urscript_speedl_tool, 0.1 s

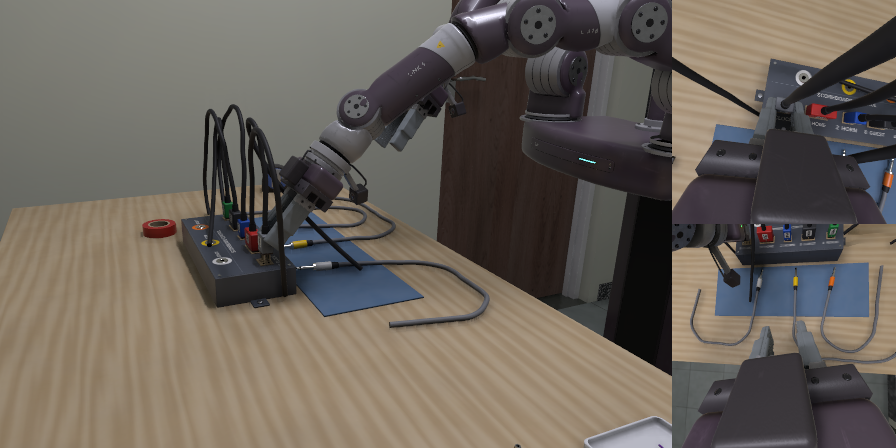R 100 180 1038, -53 77 -36, -56 0 83, 35. L -93 283 807, -59 76 -27, -40 1 92, 24. Camera 366, 0 31 95, 100 -1 0

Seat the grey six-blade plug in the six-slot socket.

speedl(in_tool([0.000, 0.000, 0.000, 0.00, 0.00, 0.00]), a=5) # right
rq_move(159) # right
speedl(in_tool([-0.010, 0.005, 0.010, 0.02, 0.02, -0.10]), a=5) # left
rq_move(255) # left
